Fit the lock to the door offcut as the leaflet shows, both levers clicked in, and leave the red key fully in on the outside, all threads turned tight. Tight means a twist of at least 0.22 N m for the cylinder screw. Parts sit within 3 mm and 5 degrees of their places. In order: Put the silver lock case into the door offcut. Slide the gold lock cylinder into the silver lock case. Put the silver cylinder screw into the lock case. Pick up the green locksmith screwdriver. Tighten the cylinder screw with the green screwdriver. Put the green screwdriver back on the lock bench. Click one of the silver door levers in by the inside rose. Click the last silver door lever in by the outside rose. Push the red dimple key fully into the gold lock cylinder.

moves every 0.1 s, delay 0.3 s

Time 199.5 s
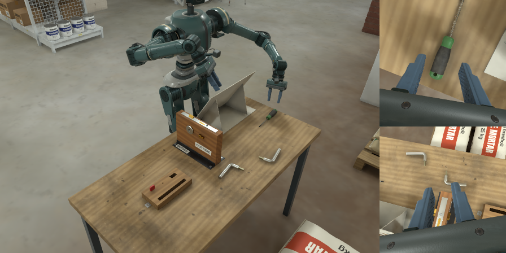C537 R537665547553583482468500405026e445647589 L630755652489597478420504560050e622690738

L499504500500500500500
hold
hold
hold
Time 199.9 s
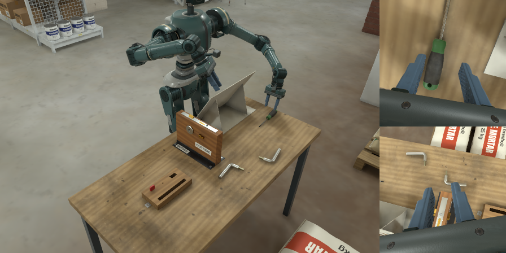C537 R537664547553583482468500405026e445647589 L628761651487598484424500565050e621692732

hold
L500511496
L500522492
L499528491
L499529492500501500500
L499524494
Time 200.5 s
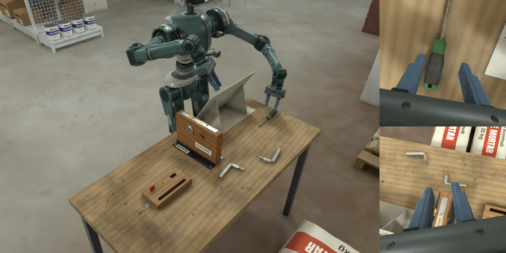C537 R537664547553583482468500405026e445647589 L628764650487598484423500564050e619694730

L498517497
L498511498
L499508499
hold
